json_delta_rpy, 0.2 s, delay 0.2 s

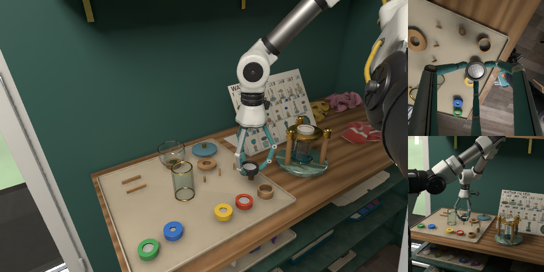R 273 -469 134, 1 0 -100, -62 79 0, 49, tips 0 -30 199, 27 15 199, -27 16 199. Base. Camera 197 157 575, 28 -84 -47, -96 -29 -6

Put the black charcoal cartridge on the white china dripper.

{"arm": {"position": {"x": -22.1, "y": -35.1, "z": 18.3}, "grip": 0.19}}
